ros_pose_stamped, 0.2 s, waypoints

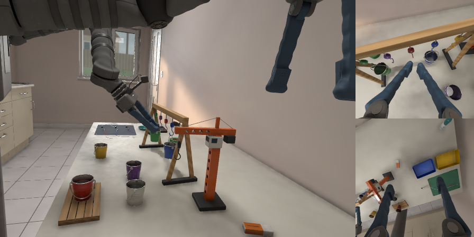R 451 -652 1120, 0 0 -100, -52 -85 0, 124. L 524 -131 937, 66 -24 -71, -53 -82 -22, 13. Camera 151 -777 1114, 59 79 -18, 81 -58 8
right_pose: {position: {x: 0.4508, y: -0.6524, z: 1.1202}, orientation: {x: 0.962, y: -0.272, z: 0.000, w: 0.001}}
right_gripper: {position: 0.1240}
left_pose: {position: {x: 0.5240, y: -0.1306, z: 0.9374}, orientation: {x: 0.874, y: -0.302, z: 0.381, w: 0.007}}
left_gripper: {position: 0.0130}

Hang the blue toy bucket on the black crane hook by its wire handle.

left_pose: {position: {x: 0.5212, y: -0.1449, z: 0.9376}, orientation: {x: 0.841, y: -0.394, z: 0.372, w: -0.014}}
